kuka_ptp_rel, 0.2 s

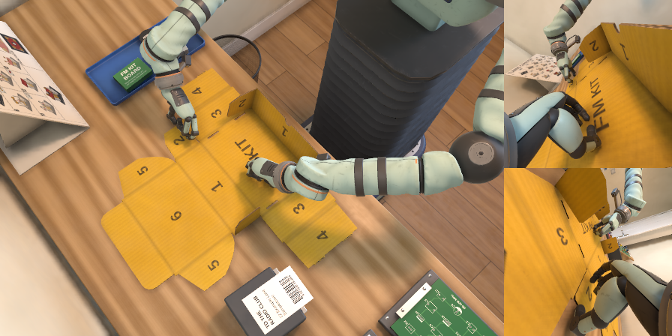R joints 48 28 -24 56 101 -70 -73, 617 -164 5, 41 10 -91, 3 99 12, 28, tips 13 11 91, 13 67 91, 5 37 63. L joints 65 37 -72 70 111 -42 -33, 553 54 0, 8 -9 -99, -30 95 -11, 4, tips 15 -28 89, 15 -52 92, 5 -37 62. Torso joints 287. Base. Camera 816 345 979, -25 -31 -92, -76 65 -1

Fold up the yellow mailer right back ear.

R: PTP_REL {A1 0.27, A2 -0.77, A3 -0.19, A4 -0.89, A5 -0.45, A6 0.61, A7 -0.50}
R: GRIP(28.1)
L: PTP_REL {A1 0.00, A2 -0.06, A3 0.04, A4 -0.13, A5 0.08, A6 -0.06, A7 -0.09}
L: GRIP(6.7)
L: SET_thumb({thumb_x 0.0, thumb_y 0.9, thumb_z 0.8})
